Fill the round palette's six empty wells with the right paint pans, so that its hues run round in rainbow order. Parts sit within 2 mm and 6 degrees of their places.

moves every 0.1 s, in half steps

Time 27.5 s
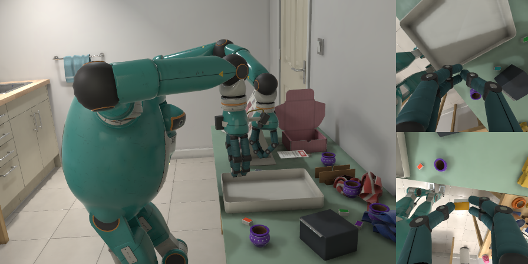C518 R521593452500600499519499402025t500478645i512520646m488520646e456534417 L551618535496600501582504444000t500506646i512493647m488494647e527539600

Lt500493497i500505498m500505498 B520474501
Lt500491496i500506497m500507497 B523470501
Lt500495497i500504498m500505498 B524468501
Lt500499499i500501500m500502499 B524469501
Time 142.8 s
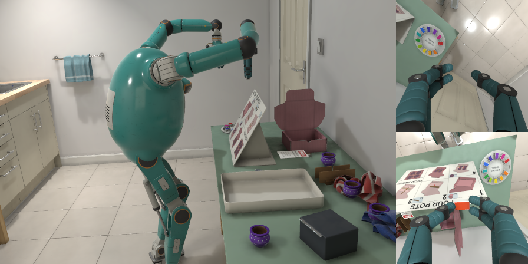C518 R562580715499600501510499599025t500479645i512521646m488521646e551540640 L528579816500600499443500582034t500526645i512475647m488475647e455520818

B510533525
B509530523
B509526521
B508522518
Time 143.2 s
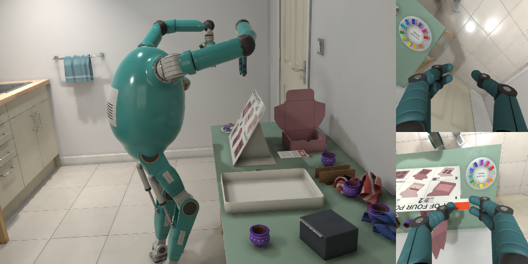C518 R559580736499600500503500600025t500479645i512521646m488521646e553540662 L518579835500600499437500578034t500526645i512475647m488475647e445520833

B506518514
B504514511
R499500498 B503509507
B501504503
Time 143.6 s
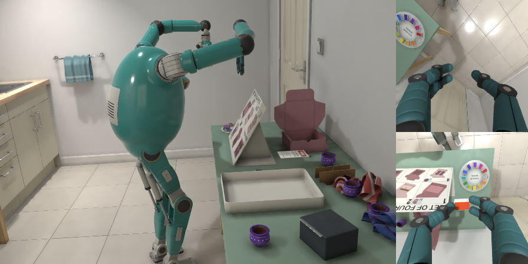C518 R557580746499600500500500600025t500479645i512521646m488521646e554540673 L513579843500600499435500576034t500526645i512475647m488475647e439520840

hold
hold
hold
hold
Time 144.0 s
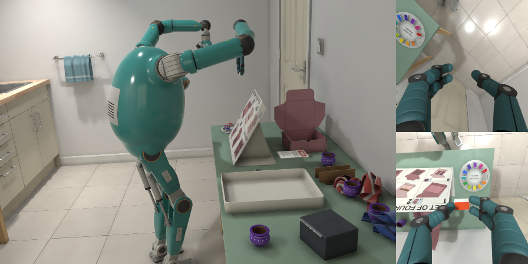C518 R558580745499600501500499600025t500479645i512521646m488521646e554540673 L513579843500600500435500576034t500526645i512475647m488475647e439520840

hold
E514506
E541517
E574531
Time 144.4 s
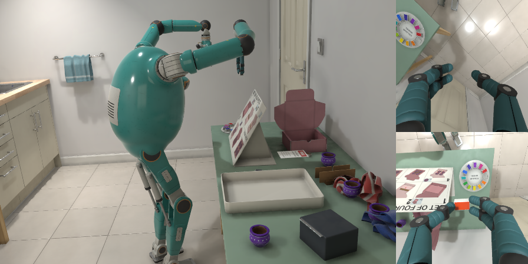C518 R558580745499600501500499600025t500479645i512521646m488521646e554540673 L513579843499600499435500576034t500526645i512475647m488475647e439520840

Rt500510497i500491497 E602542
E617548
E614547
E593539
